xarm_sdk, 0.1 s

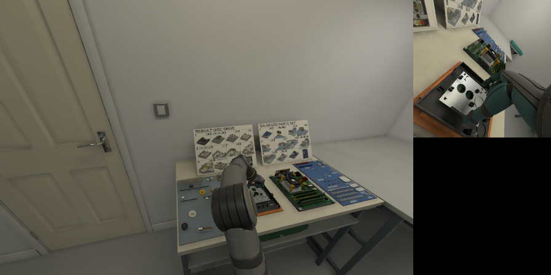R 489 -201 67, 2 0 -100, -7 -100 0, 50, tips 12 -4 105, 13 81 106, 5 36 62. Base. Camera 30 142 629, 87 -16 -46, -18 -98 0
arm.set_servo_cartesian([488.6, -200.5, 67.4, 179.9, -1.1, -3.8])
arm.set_gripper_position(526)
arm.move_thumb(12.4, -3.6, 104.8)
arm.move_index(12.9, 81.3, 105.7)
arm.move_middle(5.1, 36.5, 62.3)
base.move(0.0, 0.0, 0.0)

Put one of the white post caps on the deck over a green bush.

arm.set_servo_cartesian([515.2, -167.5, 72.2, 179.9, -1.1, 8.1])
arm.set_gripper_position(373)
arm.move_thumb(12.4, 7.1, 104.8)
arm.move_index(12.9, 70.3, 105.6)
arm.move_middle(5.1, 36.7, 62.4)
base.move(0.0, -0.2, 0.0)
